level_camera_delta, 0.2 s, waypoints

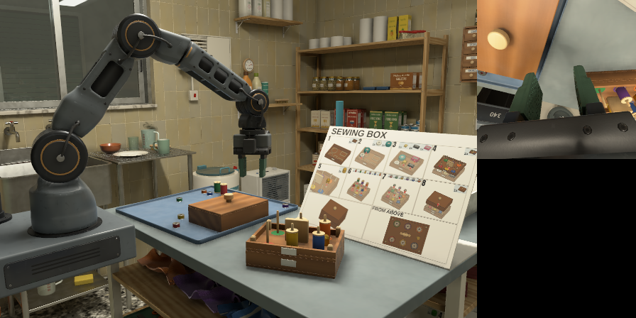R 34 227 1104, -1 100 -6, 97 -1 -24, 42. Base. Camera 381, 0 17 99, 100 2 0

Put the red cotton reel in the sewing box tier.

R485501554502497500500 B500500500
